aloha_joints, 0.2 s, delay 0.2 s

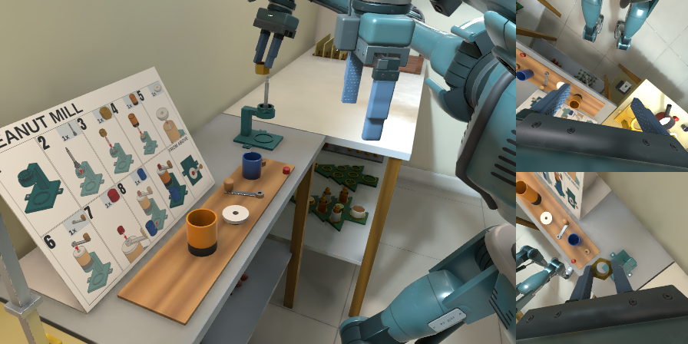R joints 102 86 -83 82 -78 94 -39, 431 -527 258, 27 22 -94, 62 -78 -1, 33. L joints 122 16 -84 103 -56 96 -89, 318 -3 340, 0 0 -100, -1 100 0, 110. Torso joints 348. Base. Camera 460 464 523, -3 -86 -52, -100 0 5
[2.134, 0.277, -1.474, 1.804, -0.982, 1.673, -1.547, 1.00, 1.785, 1.493, -1.450, 1.438, -1.357, 1.633, -0.680, 0.30, 0.348, 0.000, 0.000, 0.000]

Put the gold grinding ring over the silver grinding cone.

[2.135, 0.277, -1.474, 1.805, -0.982, 1.673, -1.547, 1.00, 1.725, 1.531, -1.457, 1.295, -1.359, 1.601, -0.850, 0.00, 0.348, 0.000, 0.000, 0.000]
